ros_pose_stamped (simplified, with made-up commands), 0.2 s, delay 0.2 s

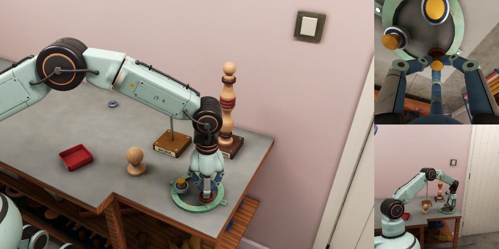R 281 -569 785, 0 0 -100, -8 -100 0, 17, tips 0 -16 145, 15 8 146, -14 7 146. Base. Camera -357 -837 1496, 73 37 -57, 44 -90 -2
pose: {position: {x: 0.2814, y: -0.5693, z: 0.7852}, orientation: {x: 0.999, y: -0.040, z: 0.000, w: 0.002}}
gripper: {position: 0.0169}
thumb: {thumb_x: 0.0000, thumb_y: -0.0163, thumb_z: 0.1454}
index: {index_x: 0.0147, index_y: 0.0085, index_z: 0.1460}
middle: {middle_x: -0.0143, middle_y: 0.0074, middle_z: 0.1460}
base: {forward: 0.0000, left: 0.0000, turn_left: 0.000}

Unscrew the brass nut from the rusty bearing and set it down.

pose: {position: {x: 0.2814, y: -0.5693, z: 0.7850}, orientation: {x: 0.915, y: 0.403, z: -0.001, w: 0.000}}
gripper: {position: 0.0024}
thumb: {thumb_x: 0.0000, thumb_y: 0.0019, thumb_z: 0.1351}
index: {index_x: -0.0091, index_y: -0.0057, index_z: 0.1295}
middle: {middle_x: 0.0116, middle_y: -0.0053, middle_z: 0.1286}
base: {forward: -0.0002, left: -0.0001, turn_left: 0.000}
